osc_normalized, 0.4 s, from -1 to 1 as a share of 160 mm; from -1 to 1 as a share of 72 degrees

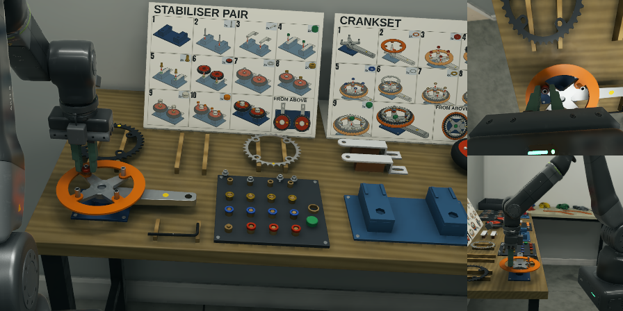R 485 -67 66, 0 0 -100, -11 -99 0, 17. Base. Camera -441 -231 737, 81 -11 -57, -10 -99 5

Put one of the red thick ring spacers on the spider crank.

[0.001, 0.000, -0.040, 0.000, 0.000, 0.000, 0.77, 0.000, 0.000, 0.000]
